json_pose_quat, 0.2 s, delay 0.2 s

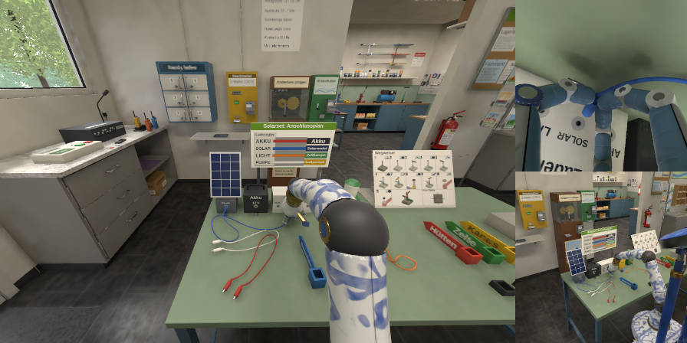R 652 1 786, 44 -1 -90, 4 100 1, 4, tips 0 -16 133, 3 3 131, -8 7 132. Base. Camera 32 150 1328, 90 -1 -45, -1 -100 0
{"arm": {"position": [0.652, 0.001, 0.786], "rotation": [0.226, 0.020, 0.974, -0.001], "gripper": 0.004, "thumb": [0.000, -0.016, 0.133], "index": [0.003, 0.003, 0.131], "middle": [-0.008, 0.007, 0.132]}, "base": [0.000, 0.000, 0.000]}

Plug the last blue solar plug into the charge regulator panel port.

{"arm": {"position": [0.659, 0.001, 0.784], "rotation": [0.230, 0.007, 0.973, 0.002], "gripper": 0.000, "thumb": [0.000, -0.010, 0.130], "index": [-0.002, -0.001, 0.127], "middle": [-0.004, 0.002, 0.128]}}
